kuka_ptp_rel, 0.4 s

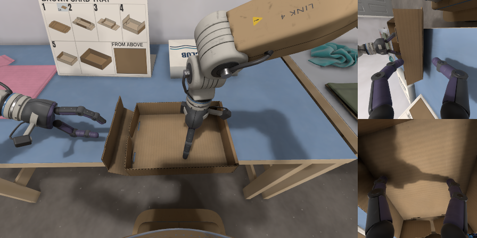R joints 122 -5 -122 95 -49 23 25, 376 -34 815, 1 7 -100, -97 23 0, 126, tips 0 -75 146, 0 74 146. L joints 103 76 -106 115 -38 38 56, 351 228 886, 4 -83 -55, -1 55 -83, 62, tips 0 41 146, 0 -38 147. Torso joints 374. Base. Head 0 52. Camera 109 2 1236, 61 0 -79, 0 -100 0

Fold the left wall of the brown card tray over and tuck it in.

R: GRIP(117.5)
R: SET_index({index_x 0.0, index_y 0.1, index_z 1.1})
L: PTP_REL {A1 0.04, A2 -0.35, A3 -0.24, A4 -0.08, A5 -1.32, A6 -1.06, A7 -0.82}
L: GRIP(46.5)
L: SET_thumb({thumb_x 0.0, thumb_y -7.5, thumb_z 0.0})
L: SET_index({index_x 0.0, index_y 6.5, index_z -0.4})
